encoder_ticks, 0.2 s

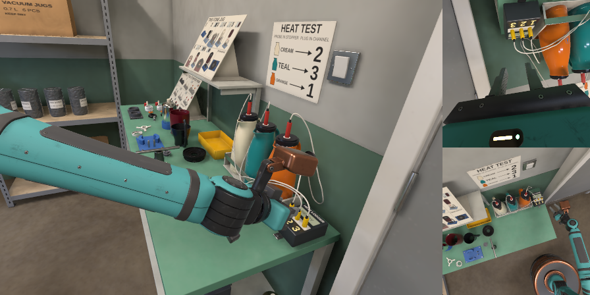R joints 40 7 106 78 27 -91, 746 -455 186, 88 -17 -44, 19 98 0, 37. Camera 284 -610 552, 71 56 -43, 64 -77 5
2509,2129,3257,2935,2354,1015,37

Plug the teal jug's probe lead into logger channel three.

2511,2116,3250,2859,2358,1092,37
